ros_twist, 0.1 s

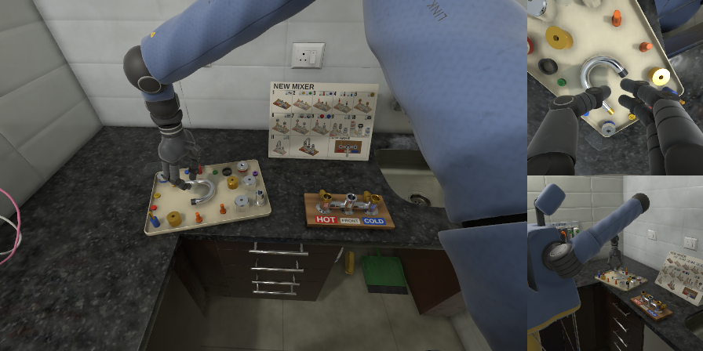R 679 181 102, -1 0 -100, -81 59 1, 13, tips 0 -19 177, 15 18 178, -15 17 178. Base. Head -6 44. Camera 139 -10 620, 71 -7 -70, -10 -99 0

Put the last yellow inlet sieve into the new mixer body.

twist: {linear: {x: 0.057, y: 0.274, z: -0.008}, angular: {x: 0.00, y: 0.00, z: 0.54}}
gripper: {position: 0.013}
thumb: {thumb_x: 0.000, thumb_y: 0.000, thumb_z: 0.000}
index: {index_x: 0.000, index_y: 0.000, index_z: 0.000}
middle: {middle_x: 0.000, middle_y: 0.000, middle_z: 0.000}
cmd_vel: {linear: {x: 0.000, y: 0.000}, angular: {z: 0.00}}
head: {pan: 0.00, tilt: 0.00}
